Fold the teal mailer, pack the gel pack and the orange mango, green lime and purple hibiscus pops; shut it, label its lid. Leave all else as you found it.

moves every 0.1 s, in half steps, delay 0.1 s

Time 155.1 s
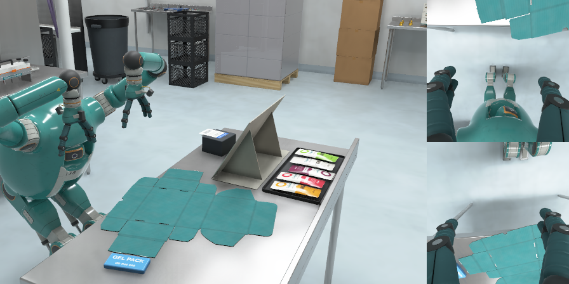C522 R380651617500600500548500588126t500425646i512574647m488574647e322616576 L425643668500600500452501412126t500575645i512426647m488426647e438606739

hold
R500496500 L500496500
R500486500e510502495 L498486499e509504493
R499472502e518498492 L497472501e513500488
R500462500e515486493 L499460502e510488489
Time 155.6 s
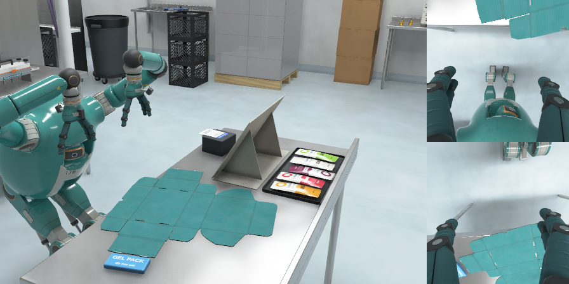C522 R380649617500600500547500588126t500425646i512574647m488574647e323617575 L425641668500600500452500412126t500575645i512426647m488426647e439606738

R498452499498500499500e514476497 L499450502e504478489
R497442501e517472500 L500442500499500497500e500472489
R499448502e513472500 L500448500e497470490
R500456500e508472501 L500456500e498470495
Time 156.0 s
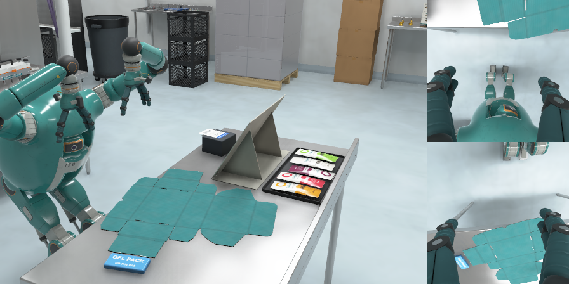C522 R380637617501600499548501588126t500425646i512574647m488574647e327612575 L425629669501600500452500412126t500575645i512426647m488426647e440602736

R500458500500500500500e504470501 L500460500e498468495
R500460500e502468501 L498462499e496466499
R500458500e501466503 L498458499e494464498
R500460500e501468503 L500458500e494466498
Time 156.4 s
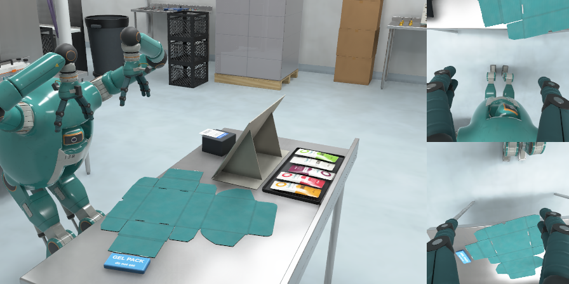C522 R380629617501600499548500588126t500425646i512574647m488574647e328605575 L424621669501600500452501412126t500575645i512426647m488426647e439594735

R500462500e501468503 L499460502e494466500
R500464500e499468502 L499464502e493466502
R499462502e497466503 L500464500e493466502
R500460500e494462504 L501462498e492466499
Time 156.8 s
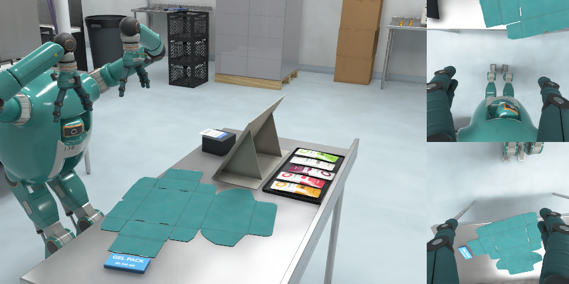C522 R380619617501600499548500588126t500425646i512574647m488574647e329598576 L424611669501600500452501412126t500575645i512426647m488426647e437587735

R501464498e494462506 L501464498e489464500
R503474499e494470504 L503474499e491470501
R503490499e494480504 L504490499501500503500e497486501
R503500499501500503500 L505500498e501498498
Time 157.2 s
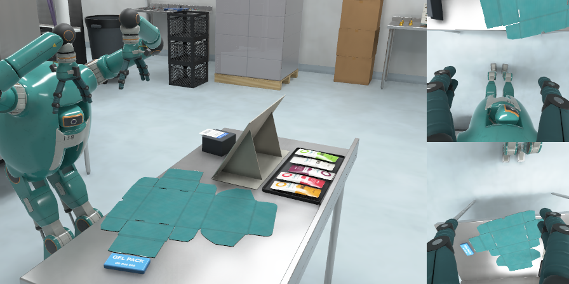C522 R380612617501600499548500588126t500425646i512574647m488574647e328590577 L424604669501600500452501412126t500575645i512426647m488426647e435580735

R503506499501500503500
hold
hold
L497496501
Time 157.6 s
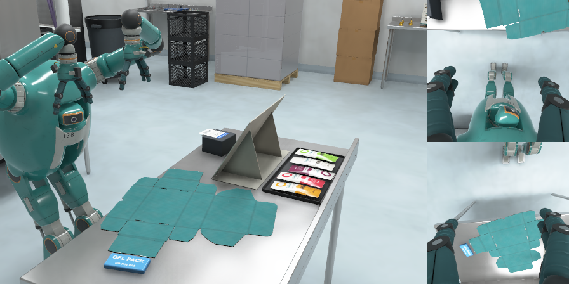C522 R380613617500600500548501588126t500425646i512574647m488574647e327589577 L425606668500600500452500412126t500575645i512426647m488426647e436580735

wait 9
R500500500
hold
hold
hold
hold
hold
hold
hold
hold
R523524500499500497500t500506500i500494500m500494500e504502499 Lt500494500i500506500m500506500
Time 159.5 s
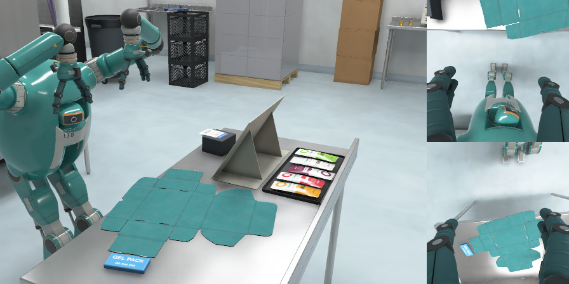C522 R380613617500600500548500588126t500425646i512574647m488574647e327589577 L425605668500600500452500412126t500575645i512426647m488426647e435580735

R547550500t500512500i500488500m500488500e510498502 Lt500488500i500512500m500512500
R557562502497500497500t500511500i500489500m500489500e518498504 Lt500488500i500512500m500512500
R558562500498500495500t500509499i500490499m500490499e523510502 Lt500490500i500511500m500511500
R555560501498500495500t500507500i500496500m500496500 Lt500493500i500511500m500511500
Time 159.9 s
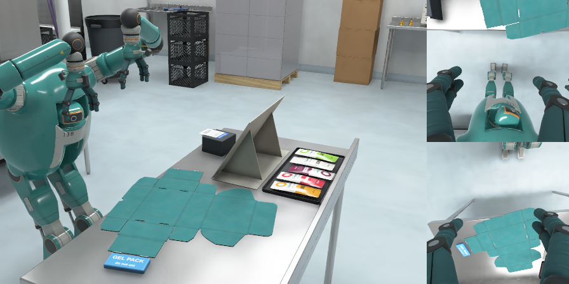C522 R388622617501600498547501588110t500436646i512563647m488563647e330589578 L425605668500600500452500412110t500564646i512437647m488437647e435579735

R555558501498500495500t500506500i500496500m500496500 Lt500495500i500511500m500511500
R557558502498500493500t500498501i500497500m500497500 Lt500495500i500511500m500511500
R555562501t500509502i500487501m500487501 Lt500494499i500511497m500511497
R555562501498500495500t500502500i500498500m500498500 Lt500492499i500511493m500511493
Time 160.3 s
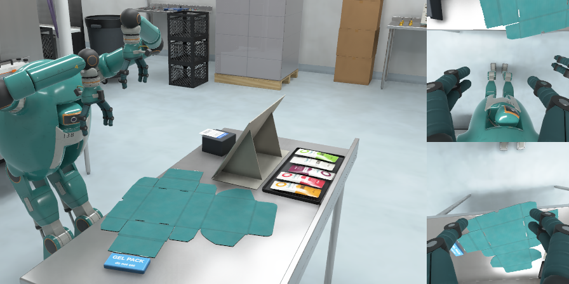C522 R400635617505600497547500588098t500442646i512557647m488557647e337594579 L425605668500600500452500412090t500557646i512450647m488450647e435580735

R555560501498500495500t500510500i500493500m500493500 Lt500492500i500513487m500513487
R555560501498502495500t500498498i500505499m500505499 Lt500491498i500510487m500510487
R555560501498502495500t500497499 L500500500t500491494i500504493m500504493
R555560501498500495500e533524514 Lt500491491i500502496m500502496
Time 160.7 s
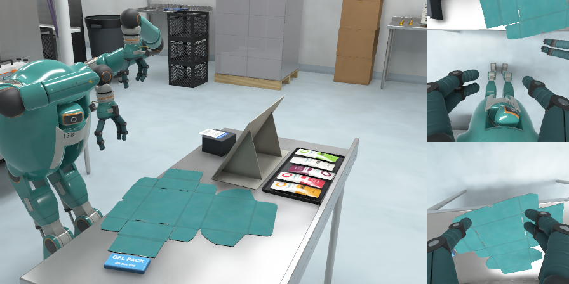C522 R413648617508600496548500588086t500448647i512551647m488551647e345601580 L425605668500600500452500412064t500547645i512466635m488466635e435580735

R556560499498500495500i500502500m500502500e531528514 Lt500491489
R556560499498500495500e536538517 Lt500496493
R551558501498500495500e532542516 Lt500497495i500500499m500500499
R532532501 Lt500498496
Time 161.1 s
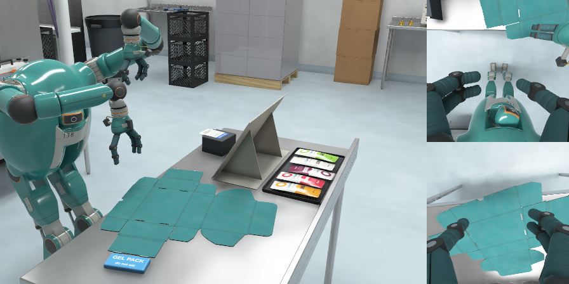C522 R425662617510599494548500588095t500444646i512556647m488556647e354608584 L425606668500600500452500412050t500535634i512468631m488468631e435580735

R508512501 Lt500498501i500501499m500501499
Lt500496502i500504499m500504499
R500498500 Lt500499499i500499500m500499500
Lt500500497
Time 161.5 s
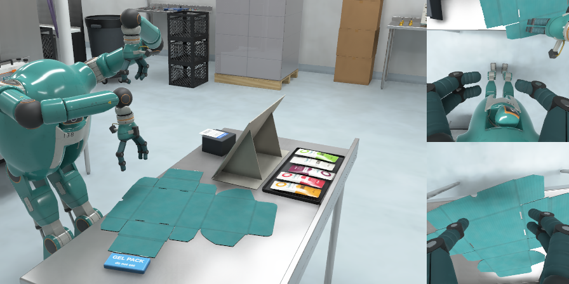C522 R429666617512599493548500588095t500444646i512556647m488556647e356611585 L425605668500600500452500412048t500534632i512469630m488469630e435579735

Li500498501m500498501
L495502496497502503500
L489504494496504505500
L484506490493508508500e504504508
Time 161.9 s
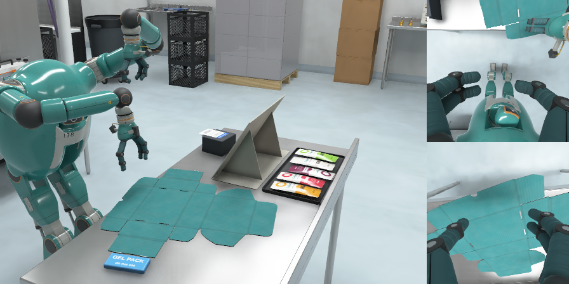C522 R429666617513599493548500588095t500444646i512556647m488556647e356611585 L425605668499600499452499412048t500533630i512468631m488468631e436580735

L480506486490510511500e502498511
L474506484487512512500e503500514
L468508482484512515500e505500517
L463508480481514518500e506502519
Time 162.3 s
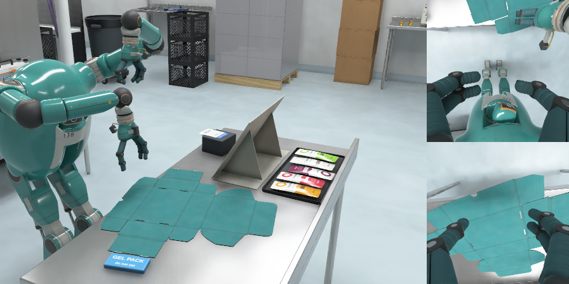C522 R429666617513599493548500588095t500444646i512556647m488556647e356611585 L421607666493600494447491415048t500533630i512468631m488468631e436580736

L458504481478514520500e506504517
L453502478477514523500e507504522
L446500478475514527500e508506526
L442494477472514530500e508506526
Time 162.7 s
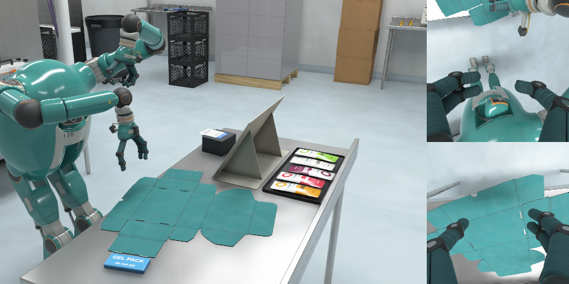C522 R429666617513599493548500588095t500444646i512556647m488556647e356611585 L412608661478596481441472424048t500533630i512468631m488468631e437581741

L442488479469512531500e508508531
L442484479467508533500e508508531
L444474479466506535500e505504532
L448470479466502535500e505506532
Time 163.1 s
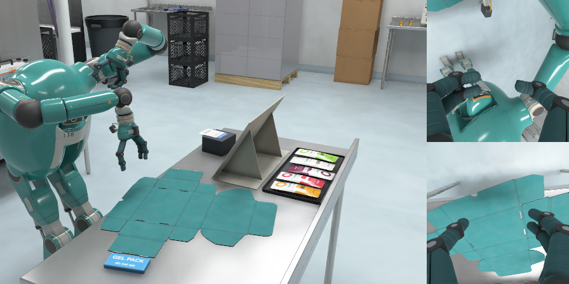C522 R429666617513599493548500588095t500444646i512556647m488556647e356611585 L397605655453580462446440441048t500533630i512468631m488468631e439582747

L454462479465498536500e505506534
L464460481465492538500e506510536
L475456480467486539500e506514536
L487456478469480540500e505512534
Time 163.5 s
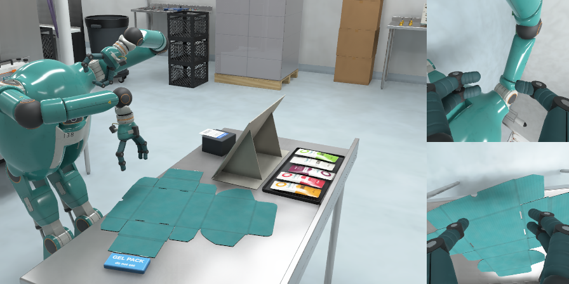C522 R429666617513599493548500588095t500444646i512556647m488556647e356611585 L386597650436553444466415459048t500533630i512468631m488468631e440583754

L500456477472474541500e501506532
L518466475477468540500e502508530
L533472474482464538500e501506526
L549490471490458539500e501508520
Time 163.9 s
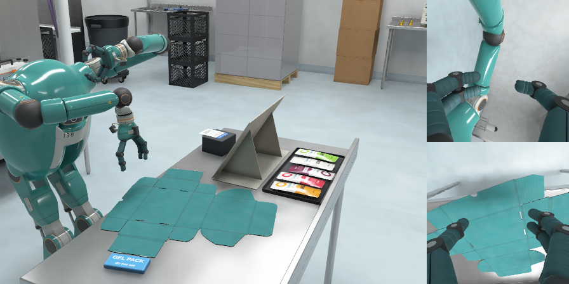C522 R429666617513599493548500588095t500444646i512556647m488556647e356611585 L386587645438520424500403475048t500533630i512468631m488468631e440585761

L563506472497452537500e500506517
L575526474505448534500e499502515
L583552481514446533500e500504511
L585576488523446530500e502506507
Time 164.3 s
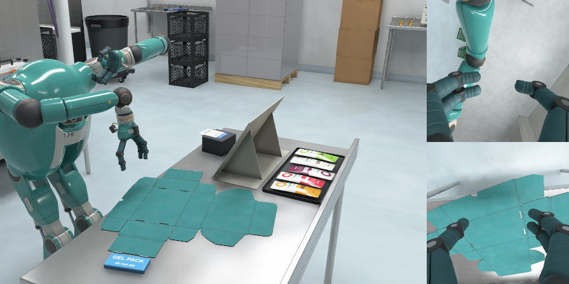C522 R429666617513599493548500588095t500444646i512556647m488556647e356611585 L400588638464504407533407484048t500533630i512468631m488468631e440586765

L584594503532446524500e500500506
L579612518539448521500e499498504
L572624537544450518500e499498504
L560630552548454515500e501500504
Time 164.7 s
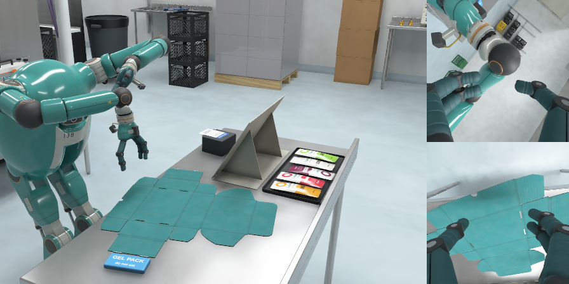C522 R429666617513599493548500588095t500444646i512556647m488556647e356611585 L419608638501522402557419483048t500533630i512468631m488468631e440587767

L548630566553458513500e502504501
L535622579554464509500e499498497
L523614589555470507500e499496502
L511600593555476507500e500498500
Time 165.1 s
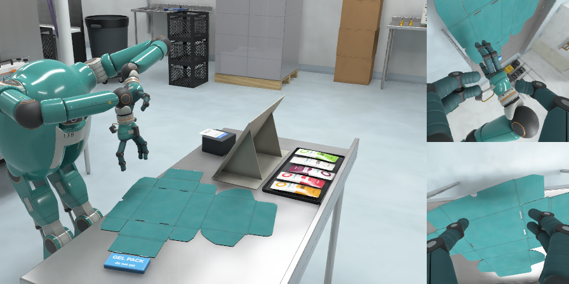C522 R429666617513599493548500588095t500444646i512556647m488556647e356611585 L430637653525557422570434475048t500533630i512468631m488468631e440588768

L503588592552480508500e502500501
L499574591547484506500e499500497
L495560585543488505500e499498497
L491546578538490505500e499496497
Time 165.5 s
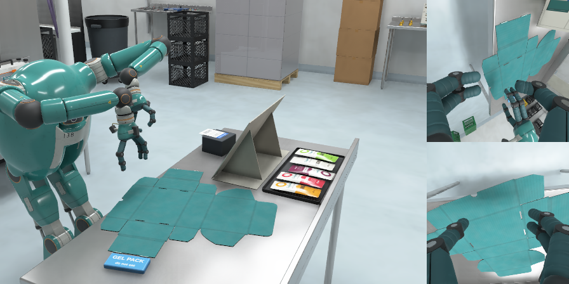C522 R429666617513599493548500588095t500444646i512556647m488556647e356611585 L432657674532582453578449464048t500533630i512468631m488468631e440588768

L491536567535492504500e503500499
L490526556528494504500
L493518542522496504500
L496512528514498503500
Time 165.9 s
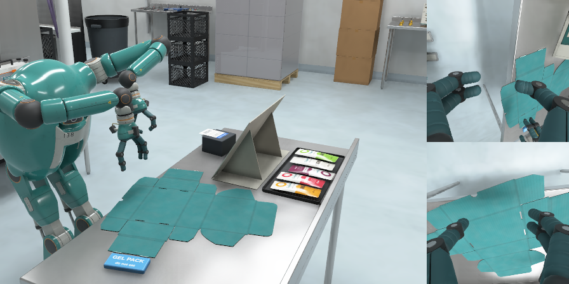C522 R429666617513599493548500588095t500444646i512556647m488556647e356611585 L430666690531592477582462457048t500533630i512468631m488468631e440588768

L497506514508500501500
hold
hold
hold
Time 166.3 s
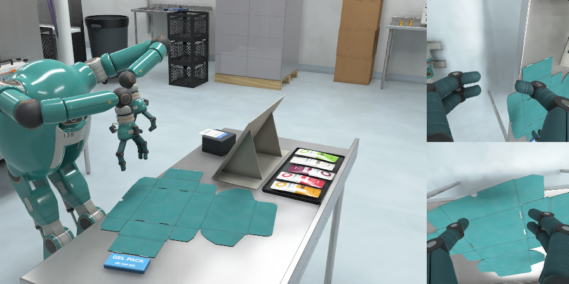C522 R429666617513599493548500588095t500444646i512556647m488556647e356611585 L429667694530594484582466455048t500533630i512468631m488468631e440588768

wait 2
B501497501
B503494503
B505489505
B507485507
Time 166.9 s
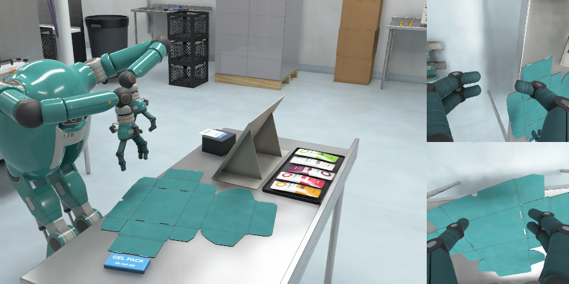C522 R429666617513599493548500588095t500444646i512556647m488556647e356611584 L429667694530594484583466455048t500533630i512468631m488468631e440588767

B509482509
B510479511
B511475512
B513472513
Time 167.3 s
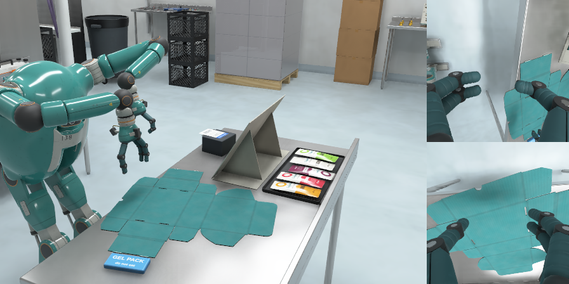C522 R431666611513599494545500589095t500444646i512556647m488556647e359611577 L429667688531594485584466457048t500533630i512468631m488468631e438588762

B514470514
B515467516
B516465517
B517464517
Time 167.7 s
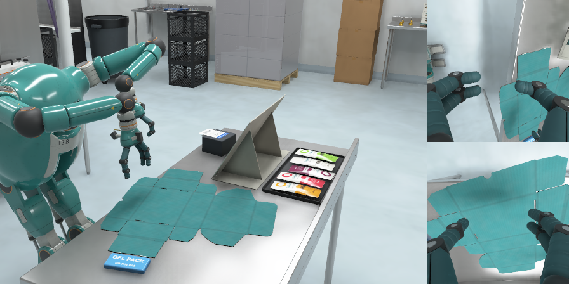C522 R435666601513599494541500591095t500444646i512556647m488556647e364611564 L429667678531594486586466461048t500533630i512468631m488468631e435588752

B518463518
L500500500 B518463518
B518462519
B518462518
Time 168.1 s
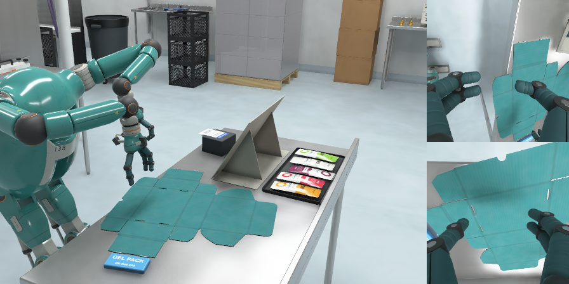C522 R440666590513599495536500593095t500444646i512556647m488556647e371611549 L430667666532594488588466466048t500533630i512468631m488468631e432588740

B518463518
B517464517
B516465517
R499500502 B515467516
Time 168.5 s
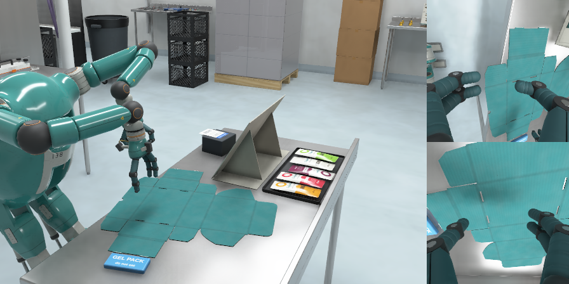C522 R445666579514599496532500595095t500444646i512556647m488556647e379611533 L431667655533594490589466470048t500533630i512468631m488468631e429588728

B515470515
B514472514
B512475512
B510478511
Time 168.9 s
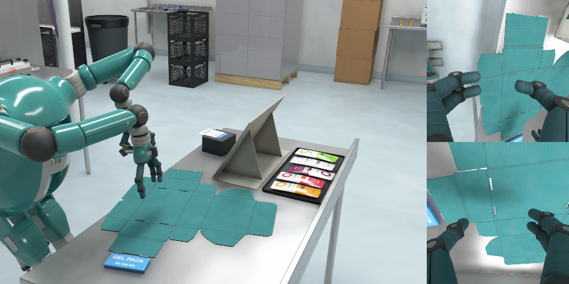C522 R451666569514599497527500596095t500444646i512556647m488556647e387611521 L433667644533594491591466475048t500533630i512468631m488468631e428588718

B508481509
B507485507
B505489505
B503493504
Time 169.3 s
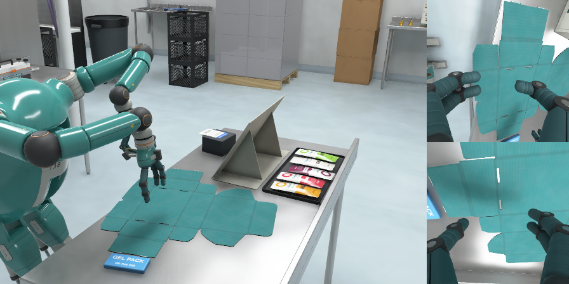C522 R454666563514599497524500597095t500444646i512556647m488556647e392611514 L434667637533594492591466477048t500533630i512468631m488468631e427588712

hold
hold
hold
hold
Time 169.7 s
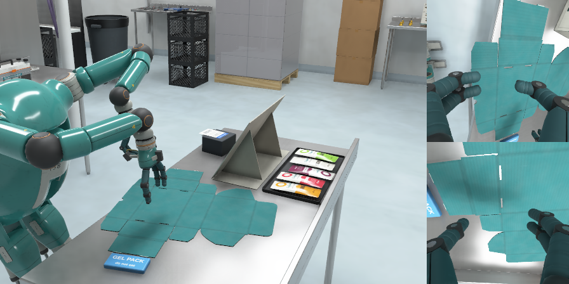C522 R455666562514599497523500597095t500444646i512556647m488556647e393611512 L435667636533594492591466478048t500533630i512468631m488468631e427588711

hold
L480526467
R501504504 L462554439
R507532522 L460574434
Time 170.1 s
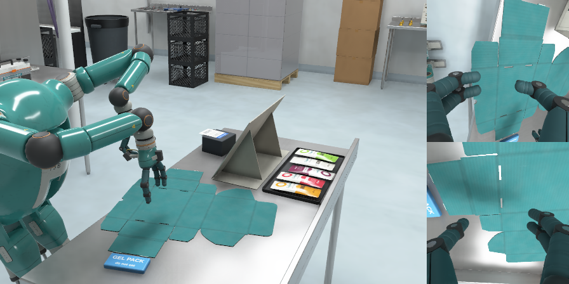C522 R455666563514599497523500597095t500444646i512556647m488556647e393611512 L433669634533594492591466478048t500533630i512468631m488468631e429589707

R512560543 L466582443
R516574557500498500500 L473584458
R516574557 L481580470
R512568549500498500500 L489576483
